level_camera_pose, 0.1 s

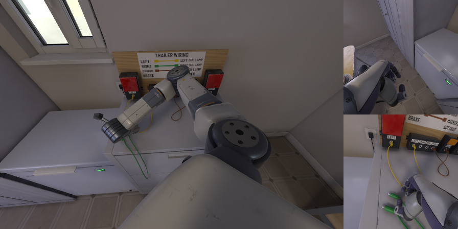R -247 523 370, -37 92 9, 41 7 91, 10, tips 17 30 107, 17 65 108, 7 44 74, -10 40 66, -21 39 59. L -548 373 -103, 14 92 37, 99 -14 -3, 10, tips 17 -29 107, 17 -65 108, 7 -44 74, -10 -40 66, -21 -39 60. Base. Head -53 46. Camera 547, 0 72 70, 100 0 0
R438631342463592509541507591010t500500500i500500500m500500500r500500500l500500500 L363593224514592537599486497010t500500500i500500500m500500500r500500500l500500500 B500500500 E500500

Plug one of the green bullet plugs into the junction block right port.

R436635344460592501541517590010t499500500 Lt499500500
